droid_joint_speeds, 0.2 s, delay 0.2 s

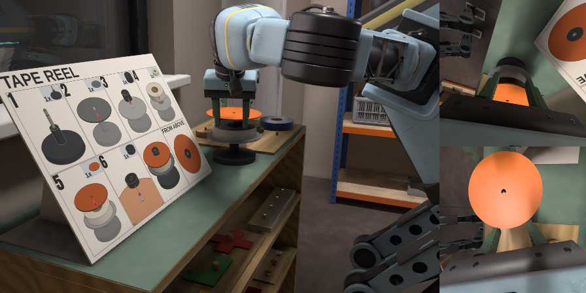R joints 123 0 -83 81 98 -79 156, 470 141 115, -9 33 -94, 97 24 -1, 53. L joints 143 73 -104 124 -74 73 -26, 433 277 114, 8 -32 -94, 97 25 0, 53. Torso joints 331. Base. Camera 101 1162 339, 36 -89 -29, -93 -38 1

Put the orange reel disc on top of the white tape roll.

[-0.04, 0.01, -0.02, 0.03, -0.04, 0.03, 0.01, 0.52, -0.05, 0.01, -0.02, 0.02, -0.06, -0.05, 0.00, 0.52, 0.000, 0.000, 0.000, 0.00]
